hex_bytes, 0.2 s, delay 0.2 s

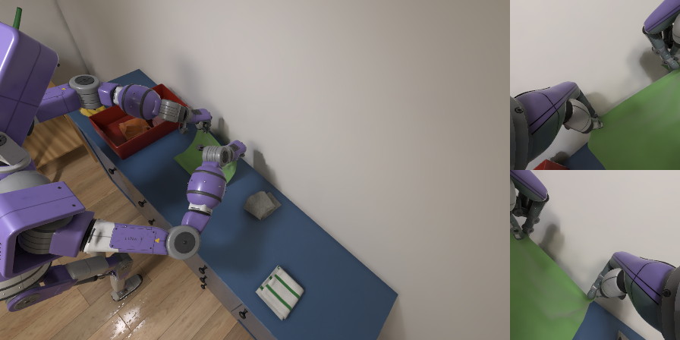R 56 862 607, 13 98 16, 59 -21 78, 0, tips 6 50 123, 19 37 120, 6 47 63, -10 43 56. L -75 861 739, 17 98 12, -78 21 -59, 0, tips 18 -41 125, 17 -51 126, 6 -45 63, -10 -43 56. Base. Camera 1000, 14 83 53, 99 -16 0

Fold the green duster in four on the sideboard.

801807809800800800FFF800800800800800800800800800800800800808800807800800800FFF800800800800800800800800800800800800800800800
